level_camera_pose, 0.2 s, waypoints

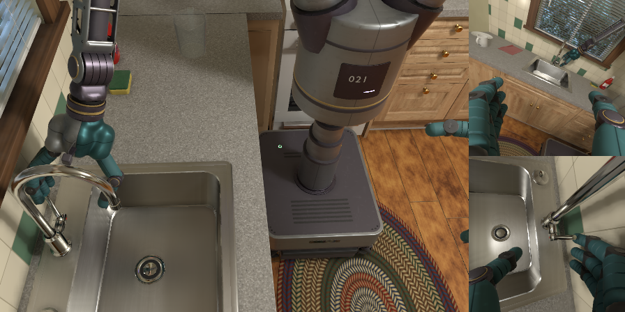R -411 882 552, -29 88 -37, -96 -29 8, 120, tips 0 -76 232, 37 72 234, 0 72 234, -37 72 234. L 475 706 474, -95 29 -13, -24 -37 90, 202, tips 0 120 232, 37 -117 234, 0 -117 234, -37 -117 234. Camera 1162, 0 80 61, 100 0 0
R397721388471588463404471508120t500500500i500500500m500500500r500500500 L619677368405529487476463590202t500500500i500500500m500500500r500500500

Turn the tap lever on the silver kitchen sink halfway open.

R398720387470588463405471508120
